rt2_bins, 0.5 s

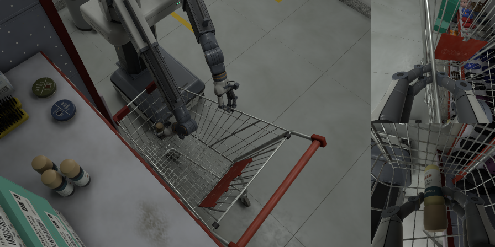R 479 -344 595, -63 -21 -74, 32 -95 -1, 29, tips 0 -23 144, 12 23 146, -12 23 146. L 721 -130 855, 61 -15 -77, 4 -97 22, 0, tips 0 3 144, 12 -7 145, -12 -1 144. Camera 1051 -699 1974, -33 31 -89, 69 73 0

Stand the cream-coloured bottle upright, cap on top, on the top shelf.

0 137 118 222 138 90 174 226 128 128 128 128 128 128 128 128 128 128 128 128 128 128 128 255 128 128 128 128 128 128 128 128 128
